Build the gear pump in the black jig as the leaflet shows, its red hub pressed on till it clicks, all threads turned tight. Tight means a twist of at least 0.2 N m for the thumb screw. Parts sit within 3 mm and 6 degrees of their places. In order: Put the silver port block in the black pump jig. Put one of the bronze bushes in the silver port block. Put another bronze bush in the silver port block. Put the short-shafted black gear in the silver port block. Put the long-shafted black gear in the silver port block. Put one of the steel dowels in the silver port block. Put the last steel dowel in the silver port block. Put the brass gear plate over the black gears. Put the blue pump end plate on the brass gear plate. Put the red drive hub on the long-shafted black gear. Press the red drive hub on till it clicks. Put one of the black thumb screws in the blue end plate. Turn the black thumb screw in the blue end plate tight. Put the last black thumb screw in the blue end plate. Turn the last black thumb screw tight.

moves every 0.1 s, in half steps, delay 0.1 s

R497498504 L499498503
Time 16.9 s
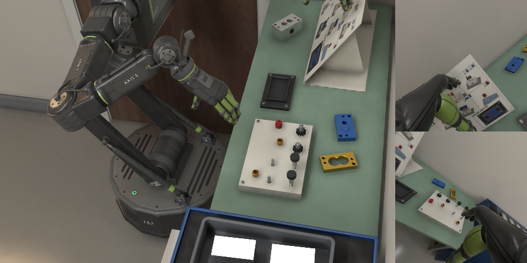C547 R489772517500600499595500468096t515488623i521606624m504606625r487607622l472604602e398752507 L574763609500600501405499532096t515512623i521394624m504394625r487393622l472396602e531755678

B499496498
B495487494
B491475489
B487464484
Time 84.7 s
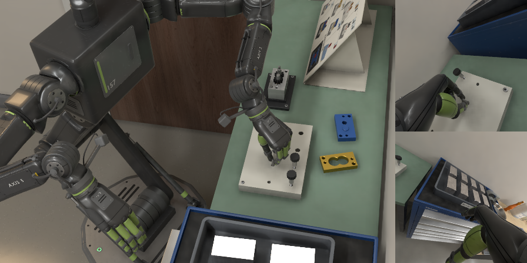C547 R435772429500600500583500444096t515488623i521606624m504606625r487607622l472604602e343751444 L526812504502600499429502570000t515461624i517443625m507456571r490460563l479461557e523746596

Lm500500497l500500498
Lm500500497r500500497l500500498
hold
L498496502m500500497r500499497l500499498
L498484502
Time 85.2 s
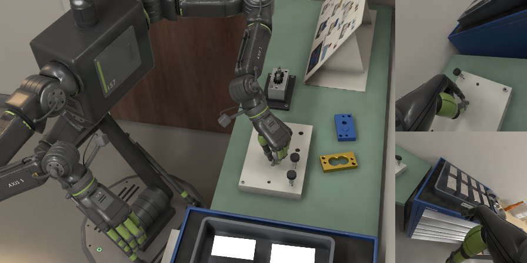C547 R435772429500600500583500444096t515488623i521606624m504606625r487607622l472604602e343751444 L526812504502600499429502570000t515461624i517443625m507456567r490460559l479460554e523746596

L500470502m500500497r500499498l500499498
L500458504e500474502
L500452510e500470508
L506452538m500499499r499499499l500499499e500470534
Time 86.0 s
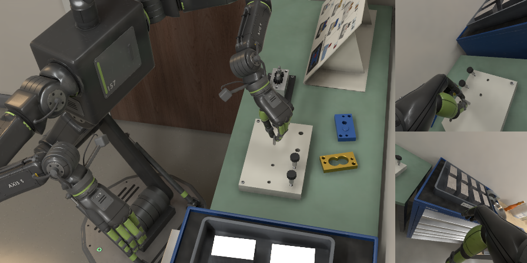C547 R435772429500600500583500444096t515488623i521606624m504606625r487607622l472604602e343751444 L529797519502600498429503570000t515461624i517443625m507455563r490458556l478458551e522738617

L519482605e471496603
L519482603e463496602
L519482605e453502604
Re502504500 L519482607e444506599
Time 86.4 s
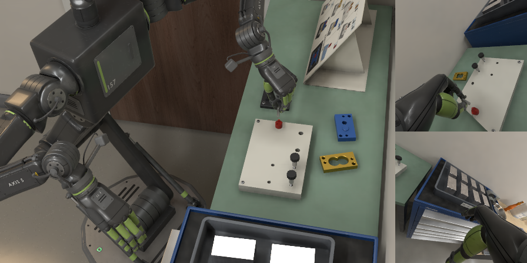C547 R435772429500600500583500444096t515488623i521606624m504606625r487607622l472604602e343751444 L534793542502600498429503570000t515461624i517443625m507455563r490458556l478458551e514738640

L519480605
L519480603
L519484605
L519482605
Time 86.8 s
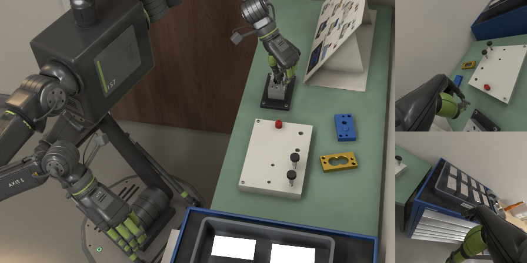C547 R435772429500600500583500444096t515488623i521606624m504606625r487607622l472604602e344752443 L538790565502600498429503570000t515461624i517443625m507455563r490458556l478458551e500741659

L519486603
L518510591
L515536575
L510548546
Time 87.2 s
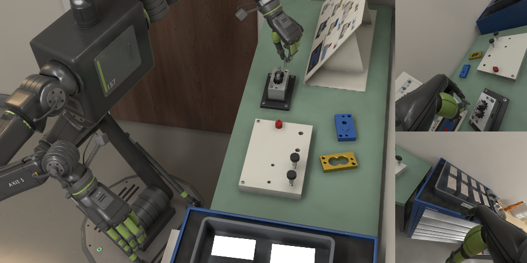C547 R435772429500600500583500444096t515488623i521606624m504606625r487607622l472604602e344752443 L542790585502600498429503570000t515461624i517443625m507455563r490458556l478458551e486746670

L503546516
L500528502
Lt502490497i501509497r500499500
hold
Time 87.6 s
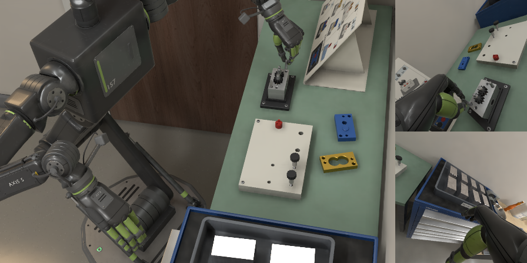C547 R435772429500600500583500444096t515488623i521606624m504606625r487607622l472604602e344752443 L543798589501600498429502570000t515461624i517443625m507455563r490458556l478458551e485746671

hold
hold
L500500500
L500500498
hold
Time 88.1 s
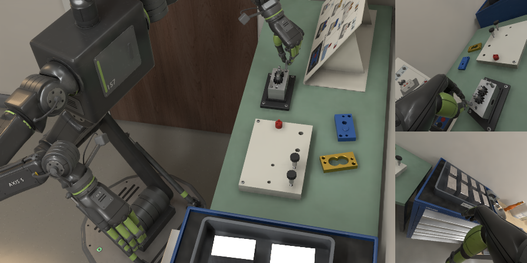C547 R435772429500600499583500444096t515488623i521606624m504606625r487607622l472604602e344752443 L543798589501600498429502570000t516461624i516443625m507455563r490457556l478458551e485746671

L500498498
hold
hold
L496502502
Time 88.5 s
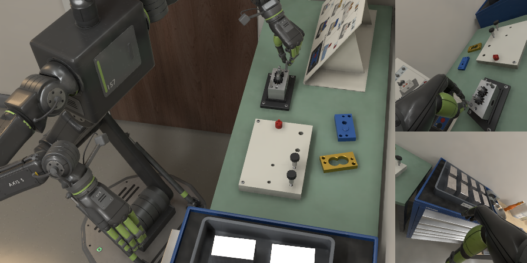C547 R435772429500600500583500444096t515488623i521606624m504606625r487607622l472604602e344752443 L543798589501600498429502570000t516461624i516443625m507455563r490457556l478458551e485746671

L494506506498500500500
L496506504
L498504502
L500506500
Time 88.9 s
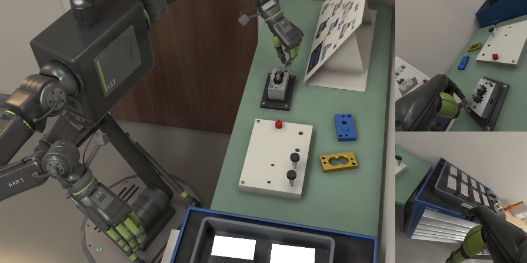C547 R435772429500600499583500444096t515488623i521606624m504606625r487607622l472604602e344752443 L542799590501600497429503570000t516461624i516443625m507455563r490457556l478458551e484746672

L500510500
L500510500
L500510500
L500510500
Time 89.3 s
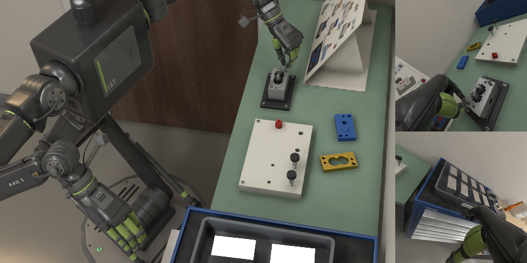C547 R435772429500600500583500444096t515488623i521606624m504606625r487607622l472604602e344752443 L543801590501600498429503570000t516461624i516443625m507455563r490457556l478458551e484746672

L498510500
L498506500
hold
hold
